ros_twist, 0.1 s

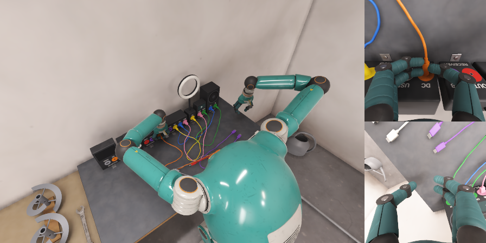R 378 -406 146, 13 -6 -99, 42 91 0, 34, tips 0 -26 146, 12 25 146, -12 25 147. L 581 88 39, 18 0 -98, 5 100 1, 5, tips 0 13 130, 12 -10 130, -12 -10 131. Base. Camera -175 375 994, 60 -36 -72, -56 -82 -6

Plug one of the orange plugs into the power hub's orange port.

right_twist: {linear: {x: 0.000, y: 0.000, z: 0.000}, angular: {x: 0.00, y: 0.00, z: 0.00}}
right_gripper: {position: 0.035}
right_thumb: {thumb_x: 0.000, thumb_y: 0.000, thumb_z: 0.000}
right_index: {index_x: 0.000, index_y: 0.000, index_z: 0.000}
right_middle: {middle_x: 0.000, middle_y: 0.000, middle_z: 0.000}
left_twist: {linear: {x: 0.000, y: 0.000, z: 0.000}, angular: {x: 0.00, y: 0.00, z: 0.00}}
left_gripper: {position: 0.000}
left_thumb: {thumb_x: 0.000, thumb_y: 0.000, thumb_z: -0.010}
left_index: {index_x: 0.000, index_y: 0.011, index_z: -0.001}
left_middle: {middle_x: 0.000, middle_y: 0.010, middle_z: -0.009}
cmd_vel: {linear: {x: 0.000, y: 0.000}, angular: {z: 0.00}}
